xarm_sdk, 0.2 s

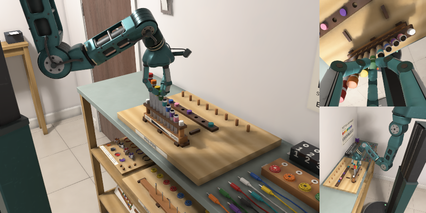R 351 -175 172, 1 -1 -100, -97 -22 -1, 11, tips 0 -14 150, 13 7 151, -11 6 151. Base. Camera -360 -800 573, 67 60 -44, 65 -76 -5
arm.set_servo_cartesian([351.4, -175.0, 171.5, -179.5, -0.8, -77.1])
arm.set_gripper_position(64)
arm.move_thumb(0.0, -13.6, 150.5)
arm.move_index(12.9, 7.5, 150.9)
arm.move_middle(-11.2, 6.5, 150.8)
base.move(0.0, 0.0, 0.0)

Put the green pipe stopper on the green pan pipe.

arm.set_servo_cartesian([350.2, -174.4, 164.1, -180.2, -0.1, -77.1])
arm.set_gripper_position(208)
arm.move_thumb(0.0, 17.8, 127.9)
arm.move_index(-26.6, -15.3, 113.1)
arm.move_middle(27.7, -14.5, 113.2)
